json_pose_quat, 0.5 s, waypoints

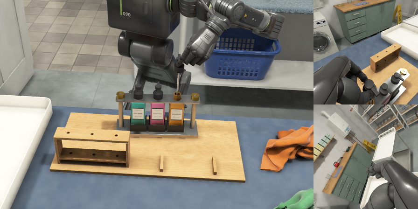R 497 -186 536, 83 53 -18, 50 -85 -17, 96, tips 15 -12 123, 21 106 124, 4 106 125, -13 107 122, -28 104 102. L 447 339 297, 2 -52 -86, -100 -6 1, 4, tips 15 -32 124, 16 -57 125, 7 -45 63, -11 -43 56, -22 -42 51. Base. Camera 1506 694 933, -75 -31 -59, -40 92 3
{"right": {"position": [0.497, -0.186, 0.536], "rotation": [0.231, -0.753, -0.150, -0.598], "gripper": 0.096, "thumb": [0.015, -0.012, 0.123], "index": [0.021, 0.106, 0.124], "middle": [0.004, 0.106, 0.125], "ring": [-0.013, 0.107, 0.122], "little": [-0.028, 0.104, 0.102]}, "left": {"position": [0.447, 0.339, 0.297], "rotation": [0.188, 0.701, -0.660, 0.192], "gripper": 0.004, "thumb": [0.015, -0.032, 0.124], "index": [0.016, -0.057, 0.125], "middle": [0.007, -0.045, 0.063], "ring": [-0.011, -0.043, 0.056], "little": [-0.022, -0.042, 0.051]}, "base": [0.000, 0.000, 0.000]}

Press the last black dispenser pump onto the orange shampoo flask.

{"right": {"position": [0.497, -0.186, 0.537]}, "left": {"position": [0.447, 0.340, 0.222], "rotation": [0.185, 0.708, -0.653, 0.195], "gripper": 0.000, "thumb": [0.018, -0.054, 0.116], "index": [0.020, -0.037, 0.116], "ring": [-0.010, -0.043, 0.056], "little": [-0.021, -0.041, 0.051]}}
